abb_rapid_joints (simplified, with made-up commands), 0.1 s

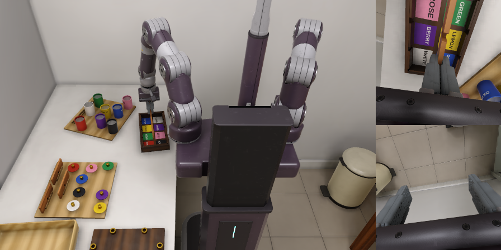R joints 19 6 46 114 0 14 -19, 309 -274 112, 0 0 -100, 0 100 0, 94. L joints 28 26 26 105 -1 22 -19, 369 353 111, -1 0 -100, -15 99 0, 6. Torso joints 719. Base. Camera -809 193 1072, 74 -1 -67, -1 -100 1
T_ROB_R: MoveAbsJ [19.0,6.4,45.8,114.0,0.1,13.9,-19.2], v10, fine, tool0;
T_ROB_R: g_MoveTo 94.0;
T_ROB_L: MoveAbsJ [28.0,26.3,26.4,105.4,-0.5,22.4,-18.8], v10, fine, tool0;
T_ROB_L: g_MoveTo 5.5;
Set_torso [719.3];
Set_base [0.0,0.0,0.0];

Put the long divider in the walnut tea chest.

T_ROB_L: MoveAbsJ [27.8,29.2,27.8,104.0,-0.6,19.4,-18.5], v150, fine, tool0;
T_ROB_L: g_MoveTo 3.4;
